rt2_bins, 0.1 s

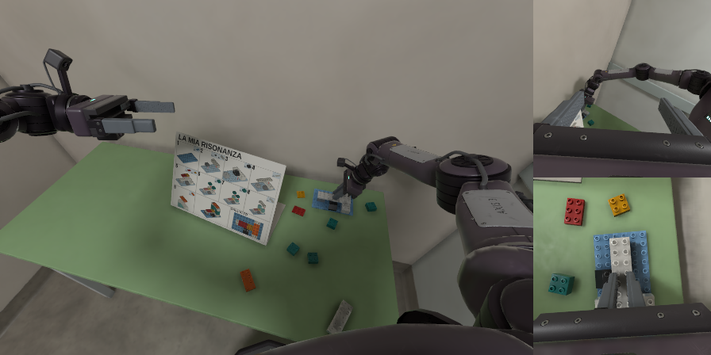R 571 -432 51, 20 34 -92, 86 -51 0, 13. L 533 71 519, -21 -98 -7, -94 18 29, 110. Base. Head -16 48. Camera 127 -20 753, 64 -19 -74, -28 -96 0

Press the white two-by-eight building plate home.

0 128 128 128 128 128 128 226 128 128 128 128 128 128 0 128 128 128 128 128
